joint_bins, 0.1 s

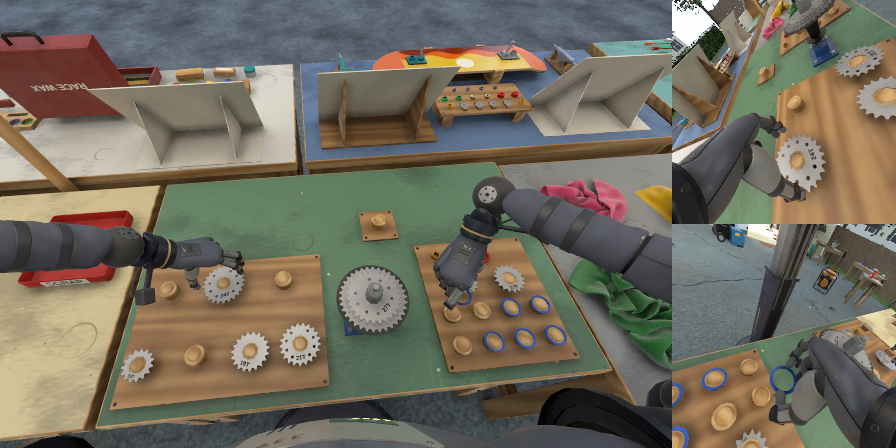R joints 42 56 -66 94 101 -93 -94, 342 -286 109, -21 -15 -97, -66 75 3, 24, tips 16 20 107, 16 73 108, 6 45 63, -10 43 56, -22 42 51. L joints 90 53 -142 96 -17 14 82, 449 246 67, 0 -2 -100, -36 93 -2, 87, tips 15 5 124, 24 -98 125, 7 -98 126, -10 -40 66, -22 -39 59. Torso joints 849. Base. Head -5 55. Camera 122 -5 720, 57 -5 -82, -8 -100 0

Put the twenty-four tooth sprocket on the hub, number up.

133 123 127 134 130 128 141 24 128 128 128 128 128 128 128 128 128 128 128 128 128 128 128 128 128 128 128 128 128 128 232 128 128 128 128 128 128 128 128 128 128 128 128 128 128 128 128 128 128 128 128 128
